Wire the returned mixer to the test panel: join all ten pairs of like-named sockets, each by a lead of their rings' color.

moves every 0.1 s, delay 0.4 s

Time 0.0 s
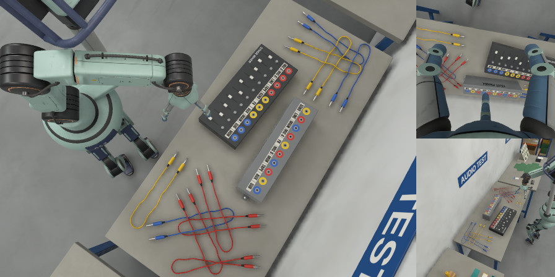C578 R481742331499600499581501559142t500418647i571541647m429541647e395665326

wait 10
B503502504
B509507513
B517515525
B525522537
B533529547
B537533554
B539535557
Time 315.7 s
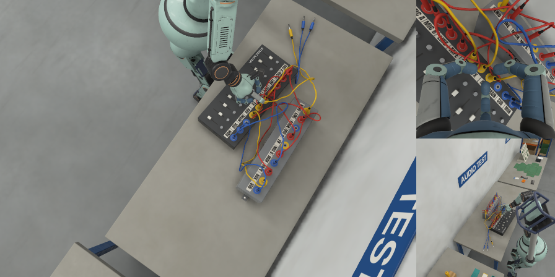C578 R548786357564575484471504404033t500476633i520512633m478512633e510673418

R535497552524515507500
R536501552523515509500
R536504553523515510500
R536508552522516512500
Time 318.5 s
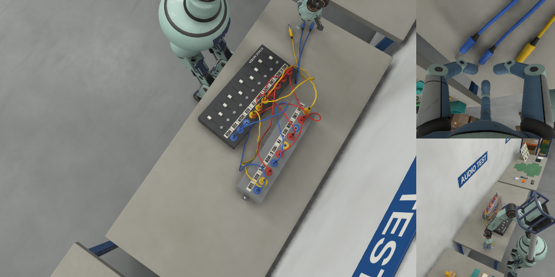C578 R606816457501598521400500504031t500477633i520512633m480512633e555683448

hold
R500501500500500500500
hold
hold
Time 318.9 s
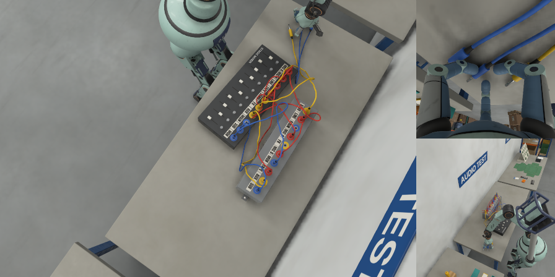C578 R605823454499598522400500494030t500477633i520511632m480512633e561688445

Ri502501502
hold
Rt500505500i497498502m504497500
R500502500i497498501
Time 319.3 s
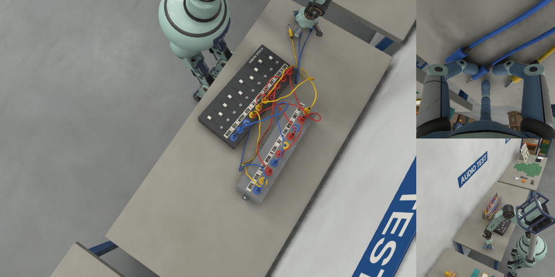C578 R605824454499598522400500494030t500477633i519511631m480512633e561688445

R500503501t500505500i497498501m504497500
R501504501t500504500i497498501m505497500
Rt500499500i501500502m505498500
R500504501m505498500
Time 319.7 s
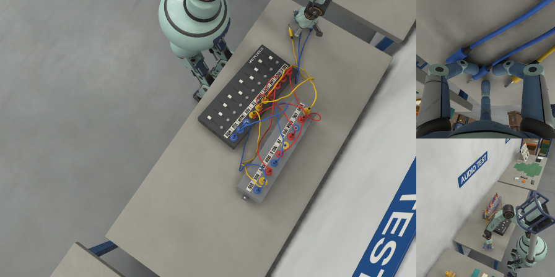C578 R605824454499598521400500494026t500479633i517510632m482511633e561688445

Rt500498499i503501502m505497500
Rm505497499
Rt500501499i502500502m501499499
Rt500508497i494496498m507496494
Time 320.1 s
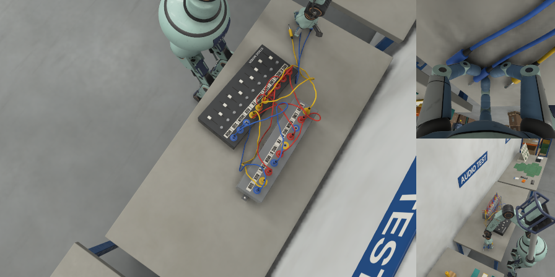C578 R605824454499598521400500494018t500481633i514509631m487508633e561688445

Rt500514493i487492492m513492488
Rt500516490i483489487m518489483
Ri485489488m515488485
Rt500516490m512487487
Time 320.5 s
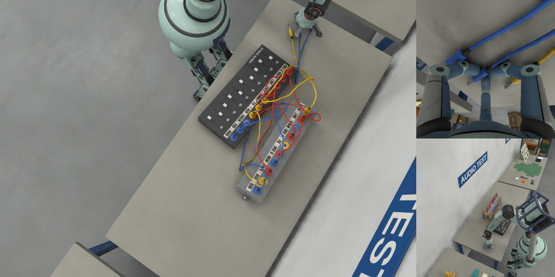C578 R605824454499598521400500494016t500480632i514509630m490506633e561688445

Rm510487488
Ri487488489
R501492500
R501476498501500499500
